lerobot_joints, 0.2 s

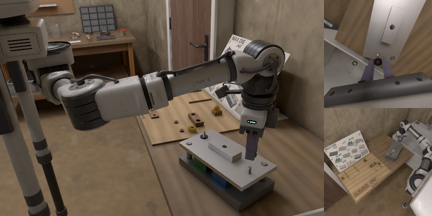R joints 83 96 -80 73 93 -101 -143, 662 -438 145, 0 0 -100, 72 70 0, 23. Torso joints 613. Base. Camera 305 -868 519, 28 86 -43, 94 -33 -5
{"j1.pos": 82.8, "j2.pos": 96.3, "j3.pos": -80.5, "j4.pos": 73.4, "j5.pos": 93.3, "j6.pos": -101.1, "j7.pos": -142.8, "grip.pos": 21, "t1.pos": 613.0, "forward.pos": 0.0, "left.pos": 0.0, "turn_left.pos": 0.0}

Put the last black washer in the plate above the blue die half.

{"j1.pos": 83.0, "j2.pos": 96.1, "j3.pos": -80.9, "j4.pos": 73.6, "j5.pos": 93.5, "j6.pos": -100.5, "j7.pos": -142.4, "grip.pos": 0, "t1.pos": 613.3, "forward.pos": -0.2, "left.pos": -0.1, "turn_left.pos": 0.0}
